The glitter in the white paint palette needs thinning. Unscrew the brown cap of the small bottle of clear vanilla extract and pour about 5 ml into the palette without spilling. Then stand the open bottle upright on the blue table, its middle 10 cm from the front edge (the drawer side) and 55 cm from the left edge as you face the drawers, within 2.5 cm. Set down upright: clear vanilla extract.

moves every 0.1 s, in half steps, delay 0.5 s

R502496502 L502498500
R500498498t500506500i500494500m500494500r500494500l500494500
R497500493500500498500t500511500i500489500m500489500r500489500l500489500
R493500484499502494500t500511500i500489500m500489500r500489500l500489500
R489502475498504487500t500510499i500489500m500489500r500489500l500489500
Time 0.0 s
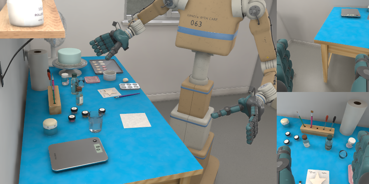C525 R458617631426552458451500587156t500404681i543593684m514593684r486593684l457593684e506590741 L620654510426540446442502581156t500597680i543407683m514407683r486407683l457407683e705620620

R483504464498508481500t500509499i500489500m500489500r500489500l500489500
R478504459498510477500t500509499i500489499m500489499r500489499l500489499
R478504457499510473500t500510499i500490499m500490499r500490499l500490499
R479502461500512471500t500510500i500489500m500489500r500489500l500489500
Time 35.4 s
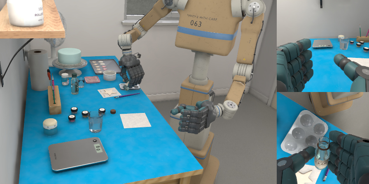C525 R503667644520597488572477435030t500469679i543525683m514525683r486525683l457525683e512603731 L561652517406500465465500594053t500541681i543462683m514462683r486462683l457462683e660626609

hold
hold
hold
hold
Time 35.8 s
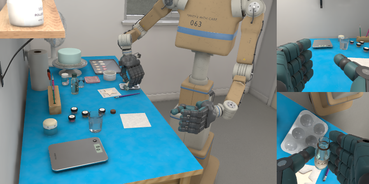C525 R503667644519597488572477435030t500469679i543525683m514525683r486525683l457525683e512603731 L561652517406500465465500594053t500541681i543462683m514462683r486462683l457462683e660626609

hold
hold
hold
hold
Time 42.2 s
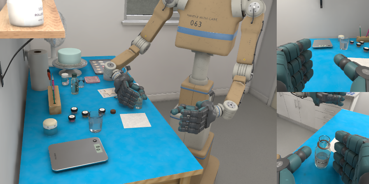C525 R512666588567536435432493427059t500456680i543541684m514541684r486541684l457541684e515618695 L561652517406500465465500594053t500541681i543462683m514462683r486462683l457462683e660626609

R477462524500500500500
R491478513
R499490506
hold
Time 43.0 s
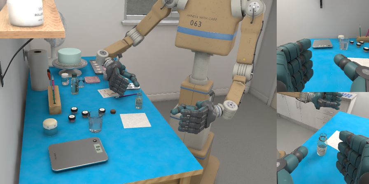C525 R500653601567537435432493427074t500449680i543549684m514549684r486549684l457549684e505609707 L561652517406500465465500594053t500541681i543462683m514462683r486462683l457462683e660626609

hold
hold
hold
hold
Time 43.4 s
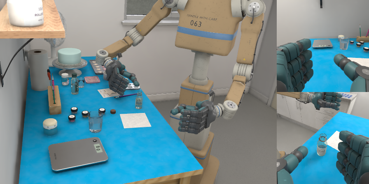C525 R499653601567536435432493427074t500449680i543549684m514549684r486549684l457549684e505609707 L561652517406500465465500594053t500541681i543462683m514462683r486462683l457462683e660626609

hold
hold
hold
hold
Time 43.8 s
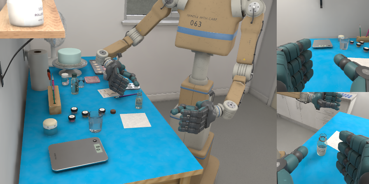C525 R499653601567536435432493427074t500449680i543549684m514549684r486549684l457549684e505609707 L561652517406500465465500594053t500541681i543462683m514462683r486462683l457462683e660626609

hold
hold
hold
hold
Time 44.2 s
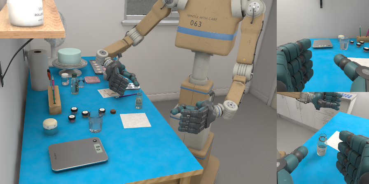C525 R499653600567536435432493427074t500449680i543549684m514549684r486549684l457549684e505609707 L561652517406500465465500594053t500541681i543462683m514462683r486462683l457462683e660626609

hold
hold
hold
hold
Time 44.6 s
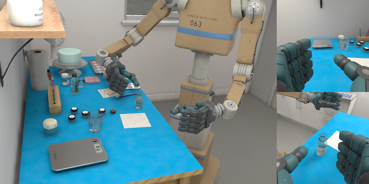C525 R499653600567536435432493427074t500449680i543549684m514549684r486549684l457549684e505609707 L561652517406500465465500594053t500541681i543462683m514462683r486462683l457462683e660626609

done
